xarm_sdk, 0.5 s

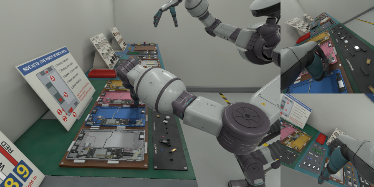R 649 -418 360, 0 0 -100, 100 0 0, 119, tips 21 -14 152, 30 130 154, 6 130 155. L 798 131 12, -7 -6 -100, -18 98 -4, 0, tips 24 -48 133, 28 -66 136, 9 -55 80. Base. Camera 693 969 444, 9 -91 -41, -100 -10 -1
right.set_servo_cartesian([648.7, -418.4, 359.6, -180.0, 0.0, 90.0])
right.set_gripper_position(850)
right.move_thumb(21.3, -13.6, 151.9)
right.move_index(29.9, 129.6, 153.6)
right.move_middle(5.7, 130.3, 154.5)
left.set_servo_cartesian([798.0, 131.1, 11.7, -177.6, -4.4, -169.6])
left.set_gripper_position(0)
left.move_thumb(24.3, -48.2, 133.2)
left.move_index(27.6, -65.9, 135.5)
left.move_middle(9.1, -55.2, 79.5)
base.move(0.0, 0.0, 0.0)

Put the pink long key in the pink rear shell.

right.set_servo_cartesian([648.5, -418.4, 359.8, -179.9, 0.0, 90.0])
left.set_servo_cartesian([798.6, 130.5, 8.9, -177.4, -4.0, -169.3])
left.set_gripper_position(1)
left.move_thumb(25.2, -53.7, 130.6)
left.move_index(28.5, -60.6, 132.7)
left.move_middle(9.1, -55.2, 79.4)
